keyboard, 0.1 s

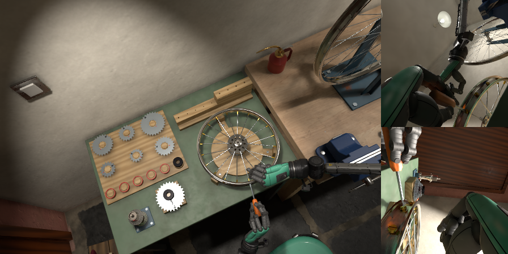R 103 1034 265, -76 42 50, -64 -31 -71, 0, tips 21 44 80, 17 48 125, 6 44 75, -10 40 66, -23 39 60. L 122 1125 148, -17 -25 95, -60 79 10, 11, tips 14 -32 124, 23 -59 126, 6 -58 125, -10 -43 56, -22 -42 50. Base. Camera 1181, -10 91 39, 99 11 0

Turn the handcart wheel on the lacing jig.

L> x11
